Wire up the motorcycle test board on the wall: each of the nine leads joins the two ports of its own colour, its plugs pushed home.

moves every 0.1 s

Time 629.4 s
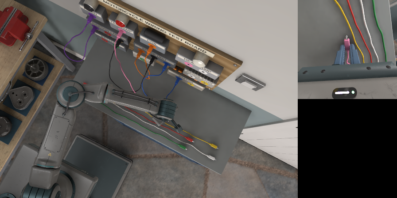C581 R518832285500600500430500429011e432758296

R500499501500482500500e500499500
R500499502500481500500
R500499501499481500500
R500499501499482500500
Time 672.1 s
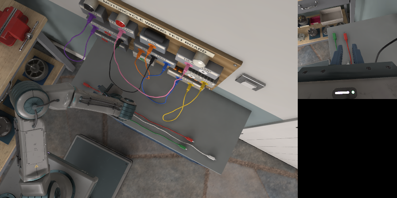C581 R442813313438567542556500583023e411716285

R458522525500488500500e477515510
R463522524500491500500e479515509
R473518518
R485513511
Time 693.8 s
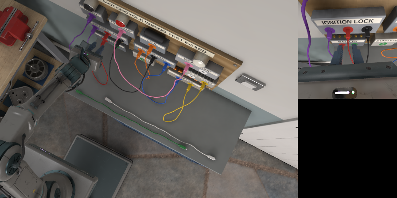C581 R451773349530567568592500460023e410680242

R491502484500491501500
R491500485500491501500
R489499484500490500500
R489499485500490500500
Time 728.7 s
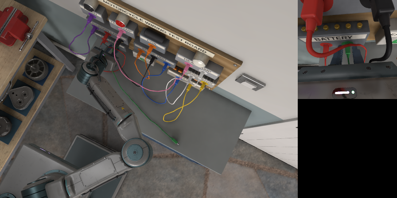C581 R464804357534567566589500454023e492756245

R487492475500502500500
R481493463500505500500e504492488
R478495455500510500500e502493493
R477497453500514500500e498494502
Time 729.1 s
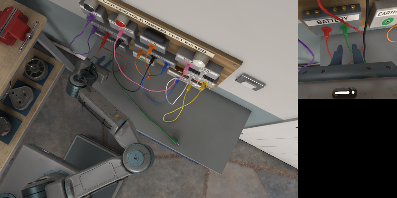C581 R457801341540567563584500446023e493753241

R476498453500518500500e494492511
R477500453499519500500
R480500452499520500500e486477519
R485500451499520500500e481459516
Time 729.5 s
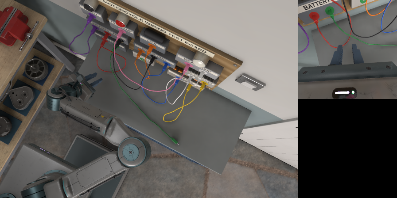C581 R448801321555567550567500426023e490747246

R496501450499521499500e480449508
R510502450499521499500e483449495
R526503456499521500500e486452483
R538505463500521501500e496468475
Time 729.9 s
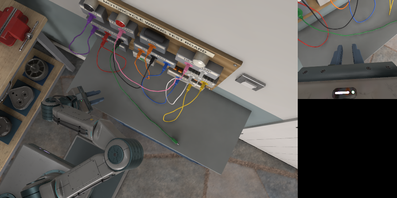C581 R454802302568566532543500410023e483727245

R544506470500520500500e506488473
R545506473499520500500e512500473
R545506474499520500500e512503473
R544505474500519500500e511503472
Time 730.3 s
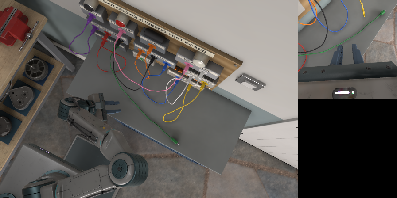C581 R472804291573567511516500401023e486725233

R544505474500519500500e510503472
R544506474500520500500e509504474
R544506474500520500500e507504475
R545505474500519500500e506505476
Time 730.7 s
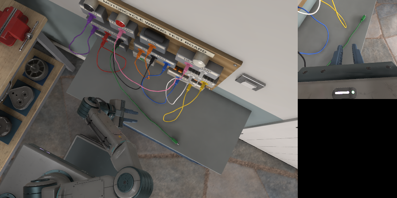C581 R491807280573567490487500401023e490726222

R545505474500519499500e506505478
R544506474500519499500e506507481
R544506475500519500500e505507482
R544505474500519500500e505508483
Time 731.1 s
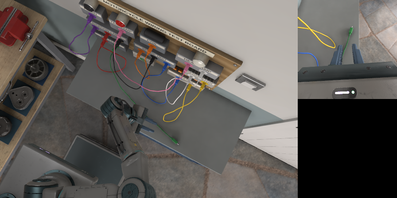C581 R508809271569567473463500407023e493729213

R544507474500519500500e505510486
R543510475500519500500e506514490
R540517477500515499500e507517492
R534524480500511499500e507520495
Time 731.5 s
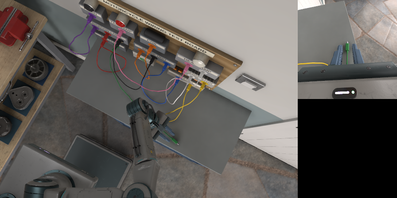C581 R528815259559567455439500421023e496734208

R521524488500506500500e506518498
R509519495500502500500e504513502
R502511499e502506503
Re501503501
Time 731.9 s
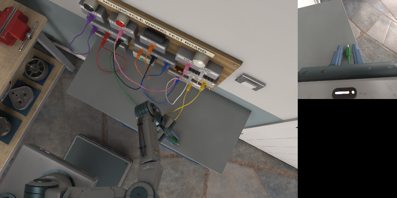C581 R532822257557567452436500423023e497740208

hold
hold
R500504500
R501510500500501500500
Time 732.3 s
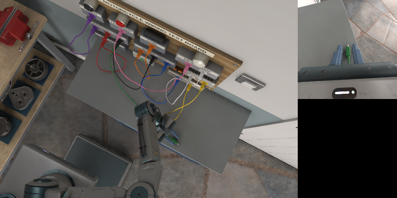C581 R532822257557567452436500423023e498740208

R501516499500502500500
R501518499500502500500
R501515499
R500511500e502509502
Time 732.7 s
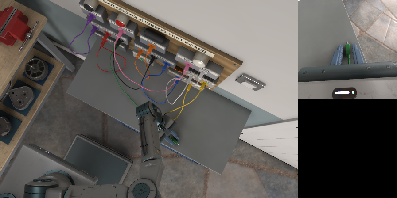C581 R533829256556567451434500425023e499745210

R499506500e502508499
Re501504499
R500500500
R500500500500500500477
hold
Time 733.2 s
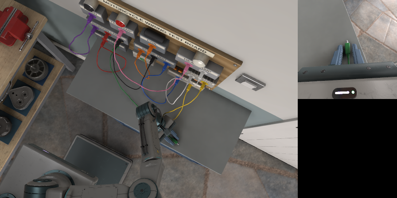C581 R533831256556567451434500425023e499747210

hold
hold
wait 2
R500492500
R500482501500499500500
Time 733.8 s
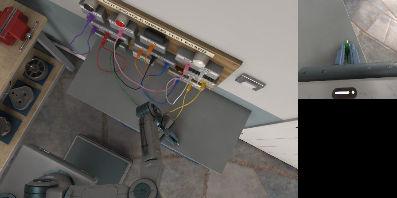C581 R533830256556567451434500425011e499746210

R500467501500494500500
R500457501500489500500e490467482
R496454503500485500500e488466478
R490460506500482500500
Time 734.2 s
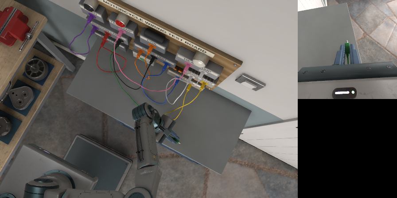C581 R532814257562567459446500416011e495733204

R479473513500480500500
R469485519500480500500
R464494523500480500500e495490502
R462499524500480501500e497495505
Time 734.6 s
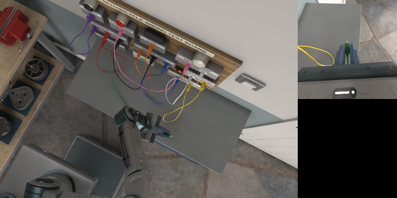C581 R522806263571567477469500405011e491724201

R462501524500480501500e498496507
R462500524500480500500e498496509
R462500524500480500500e499497509
R463501523500481501500
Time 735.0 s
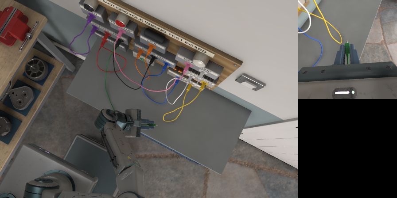C581 R504806274575567501501500400011e490722204

R462501524500481502500
R462501524500480502500
R463500525500480502500e500500510
R465500526500480502500
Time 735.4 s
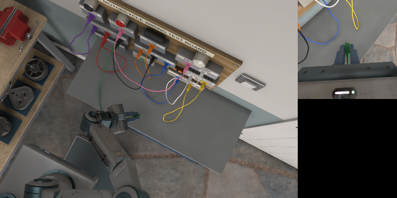C581 R488806284570568521529500404011e489721209

R470500531500480501500
R475500536500480500500
R486500541501480500500
R498501543502480499500
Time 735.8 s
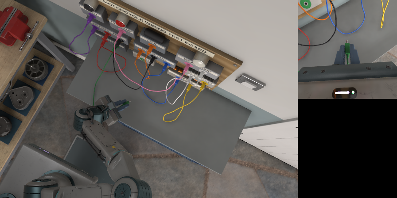C581 R478806297562569538552499415011e489722216

R509501542502480499500
R515501541501480499500e507511493
R519499541501479500500
R520499541501480500500
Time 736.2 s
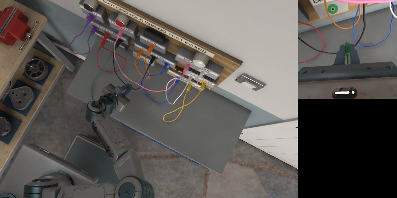C581 R483806317547567557577500436011e492726215

R521500542501482500500
R521501542501486500500
R518500534501491500500
R513500522
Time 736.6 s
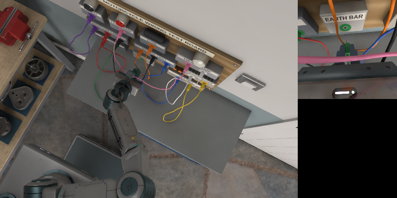C581 R490806333535567566589500454011e492729219

R506499511
hold
R501500500
hold
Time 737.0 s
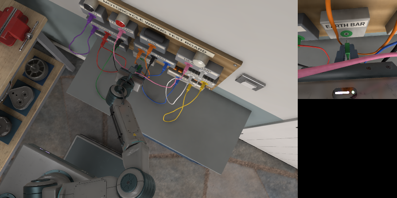C581 R492806336534566566589500454011e492729221

hold
hold
hold
hold
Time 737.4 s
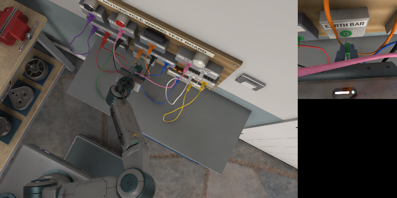C581 R492806336534566566589500454011e492729221

hold
hold
hold
hold
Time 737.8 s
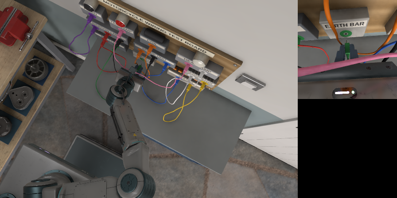C581 R492806336535566566589500454011e492729221

hold
hold
R502496505
R504494510499500500500
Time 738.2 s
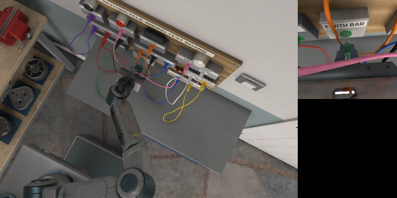C581 R492806336535566566589500454011e492729221

R505495512
R505498510
R505500508
R505500508501500500500
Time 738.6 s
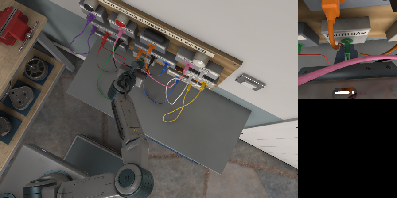C581 R494805340534567566589500454011e491728224

R506500510
R507500512
R509501514502501498500
R509501514
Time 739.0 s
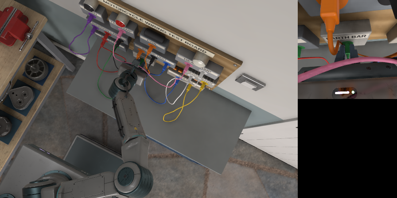C581 R494805342534567565589500454011e491729226

hold
R509500514
hold
hold
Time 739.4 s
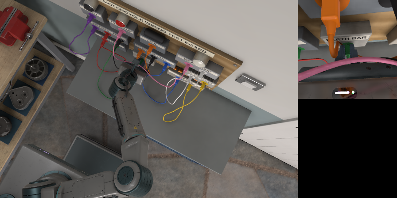C581 R495805343535567565589500453011e491729227

hold
hold
hold
hold
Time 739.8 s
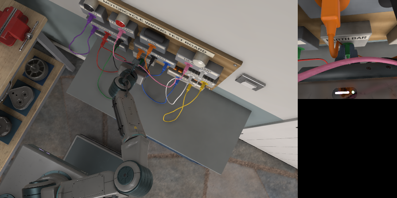C581 R495805343535567565588500453011e491729227

R504500505502500499500
R501500500501499500500
R500500499
R500500499500500500500
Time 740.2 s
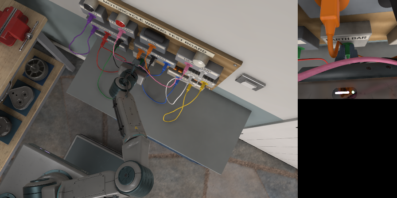C581 R495805343534567566589500454011e491729226

hold
hold
hold
hold
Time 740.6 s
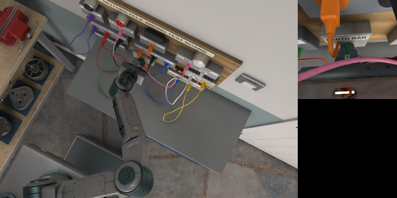C581 R495805343534567566589500454011e491729226

hold
hold
hold
hold
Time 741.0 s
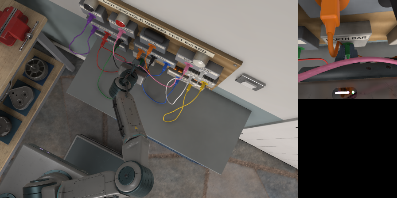C581 R495805343534567566589500454011e491729226

hold
R500499498500500500512
R500499499
hold
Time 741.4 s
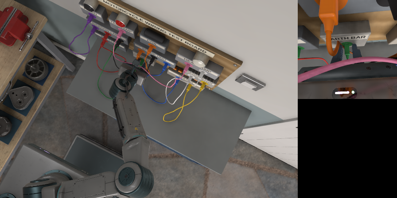C581 R495804342534567566589500454023e491729225

hold
R499500500
R496497495
R493494488
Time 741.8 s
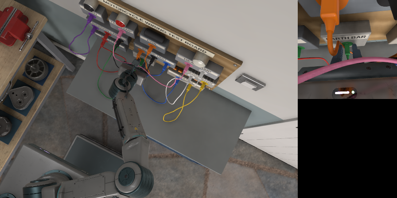C581 R494804342534567566589500454023e491728225

R486491474
R480491460499500501500
R475494451497500502500
R473496449494500503500
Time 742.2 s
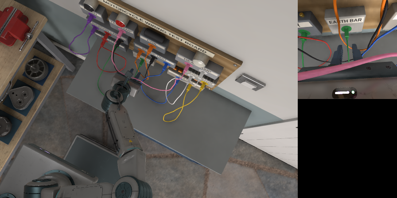C581 R487801327534568565589500454023e489721214

R472495448492500504500
R473492448491501505527
R474489449491501505500e471464468
R475488453492500505500e469466469
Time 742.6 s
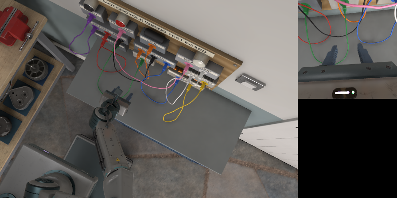C581 R476798305530577556589500454050e480707200

R480491464494500503500
R487493477497500502500
R494497489
hold
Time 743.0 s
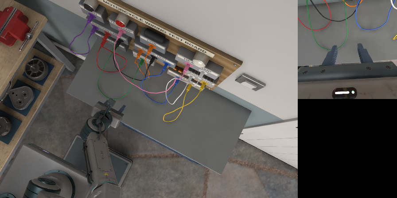C581 R470795294527581552589500454050e472699192

hold
hold
hold
hold
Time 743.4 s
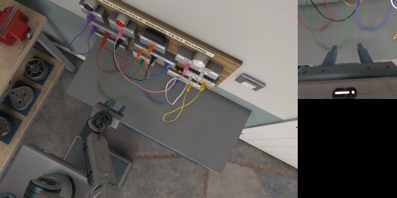C581 R470795294527581552589500454050e472699192

hold
hold
hold
hold
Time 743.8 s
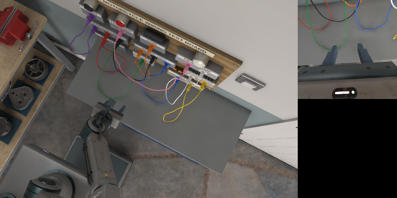C581 R470795294527581552589500454050e472699192

hold
hold
hold
hold
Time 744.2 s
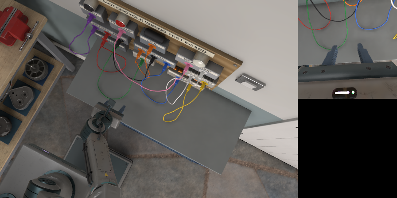C581 R470795294527581552589500454050e472699192

hold
hold
hold
hold
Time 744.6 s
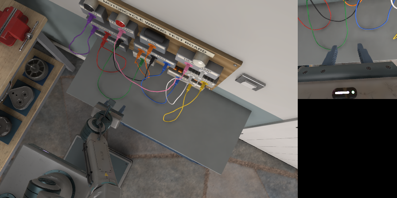C581 R470795294527581552589500454050e472699192

hold
hold
hold
hold
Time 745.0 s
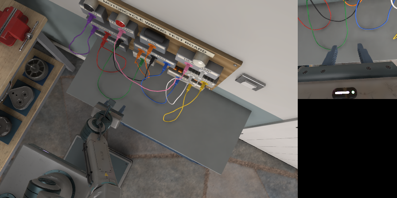C581 R470795294527581552589500454050e472699192

hold
hold
hold
hold
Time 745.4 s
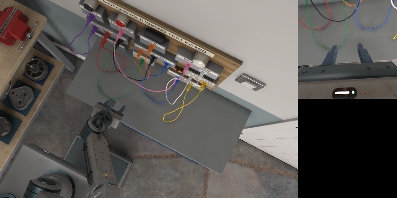C581 R470795294527581552589500454050e472699192

done
